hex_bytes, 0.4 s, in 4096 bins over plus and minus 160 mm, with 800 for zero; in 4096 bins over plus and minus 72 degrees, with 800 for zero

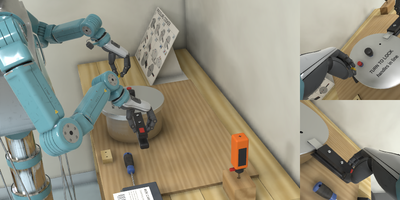R -91 836 1389, 0 100 0, 98 0 18, 27, tips 15 25 124, 21 66 126, 5 66 125. L -180 767 1709, -8 100 -1, -100 -8 -4, 6, tips 15 -37 125, 24 -58 125, 7 -57 126. Base. Camera 994, -3 46 88, 100 7 0

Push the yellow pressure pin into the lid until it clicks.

800800800800800800E06800800800800800800800800800C786617AD7CA7FD7FDFFF800800800800800800800800800800800800
